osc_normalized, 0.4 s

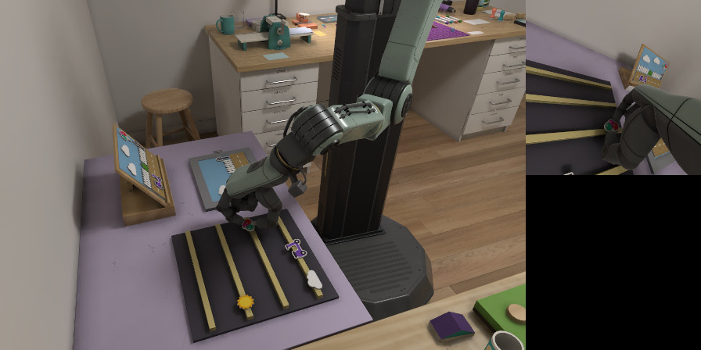R 358 -517 18, 1 1 -100, -51 -86 -1, 14, tips 23 33 129, 24 78 131, 8 53 79, -13 50 70. Base. Camera 940 -638 577, -78 20 -59, 25 97 -1

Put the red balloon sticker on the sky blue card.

[-0.001, -0.001, 0.019, 0.000, 0.000, 0.000, 1.00, 0.000, 0.000, 0.000, 0.000, 0.000, 0.000, 0.000, 0.000, 0.000, 0.000, 0.000, 0.000, 0.000, 0.000, 0.000]
